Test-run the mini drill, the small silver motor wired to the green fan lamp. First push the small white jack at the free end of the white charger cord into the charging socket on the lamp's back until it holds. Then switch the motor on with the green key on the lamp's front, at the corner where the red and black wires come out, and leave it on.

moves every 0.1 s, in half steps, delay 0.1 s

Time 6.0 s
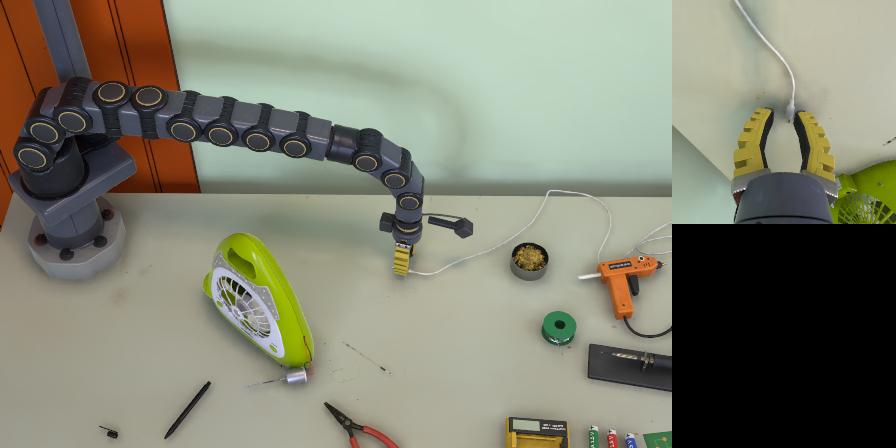C551 R529831498498600501469500405025e486759505

R500504500
hold
hold
hold
R499500496
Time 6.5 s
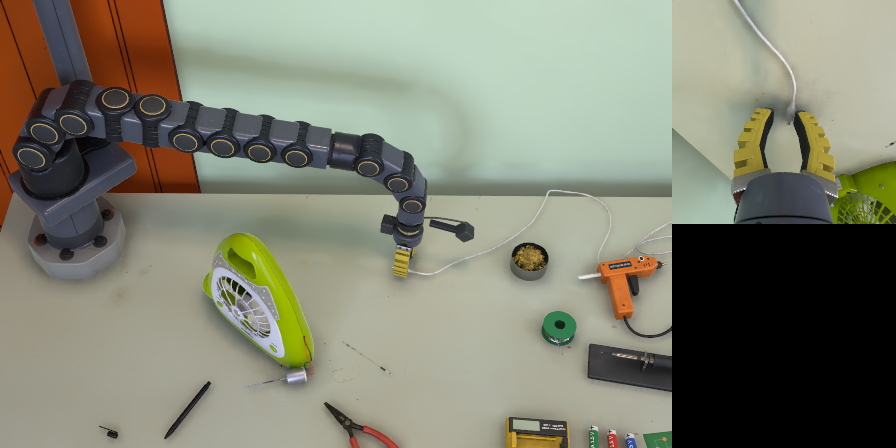C551 R528832498495600501469500405025e486763504

R497500492
R498502488
R499504492
R499508496
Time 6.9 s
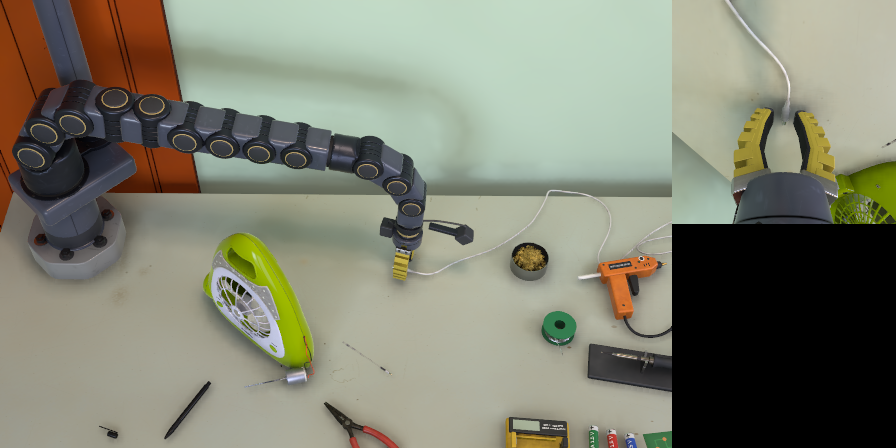C551 R528832496496600501469500405025e486763503

R500510500
R500510500
R500510500
R500512500
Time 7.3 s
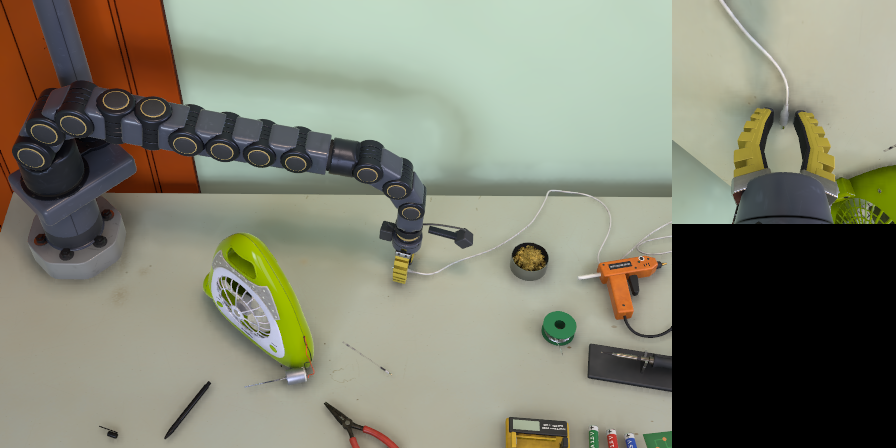C551 R528834496495600501469500405025e486765503

R500500500
R500500500500500500496
hold
hold
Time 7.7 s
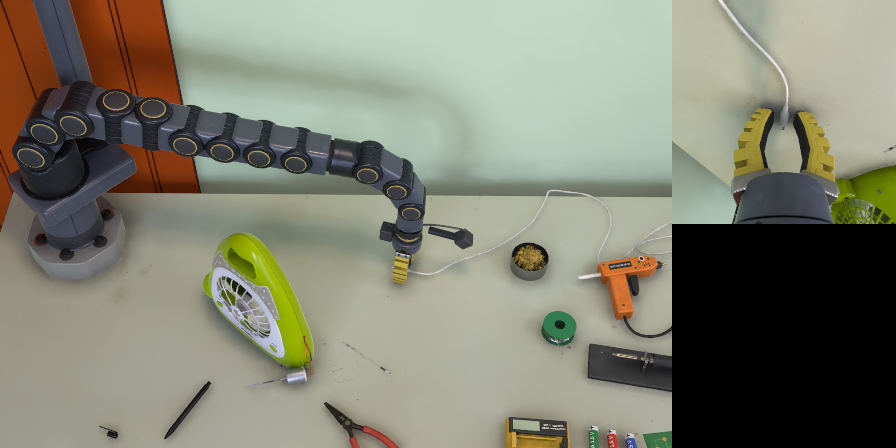C551 R528834496495600501469500405024e486765503

R500500500
R500500500500500500496
hold
R500502500
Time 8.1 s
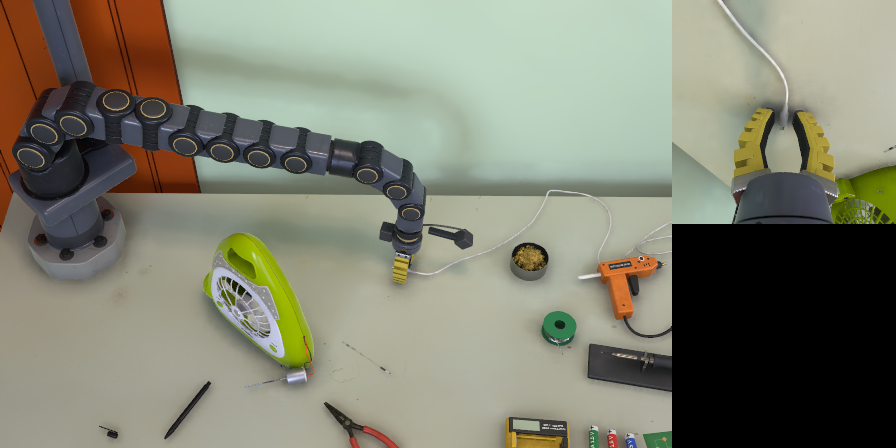C551 R528834496495600501469500405022e486765503

R500504500500500500477
hold
hold
hold
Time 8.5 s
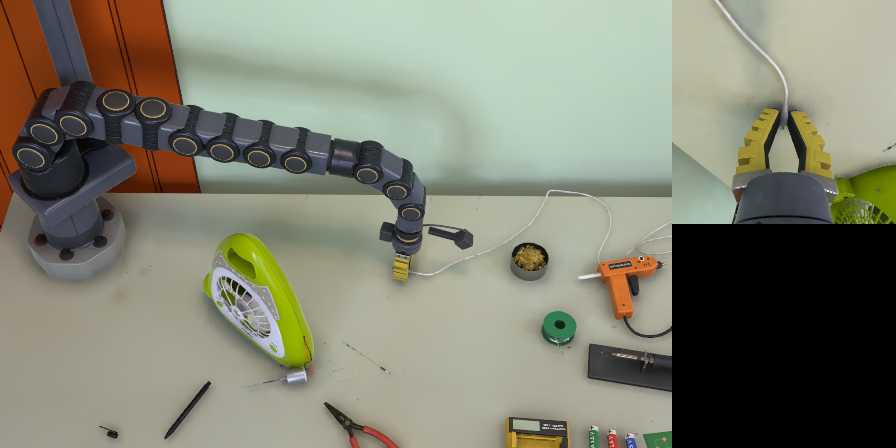C551 R528834496495600501469499405005e486765503

hold
hold
R500502502
R500496502
